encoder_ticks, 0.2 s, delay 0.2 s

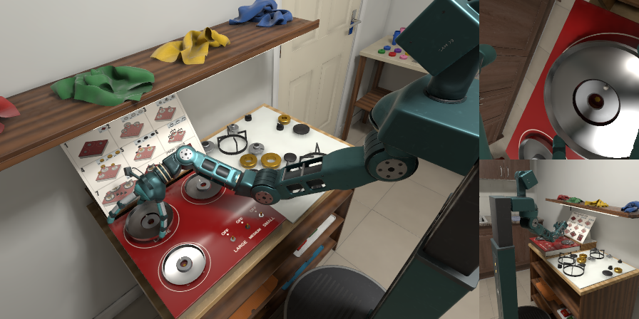R joints -28 51 61 65 -62 122, 584 459 127, 8 64 -76, -9 -76 -65, 148, tips 0 -81 151, 81 47 147, -81 47 147. Torso joints 544. Base. Camera -42 585 834, 55 -50 -67, -71 -70 -6
1726,2629,2746,2787,1338,3433,148,0,-81,151,81,47,147,-81,47,147,544,0,0,2048

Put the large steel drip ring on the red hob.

1727,2622,2735,2796,1344,3414,147,0,-81,151,63,36,154,-63,36,154,544,0,0,2048
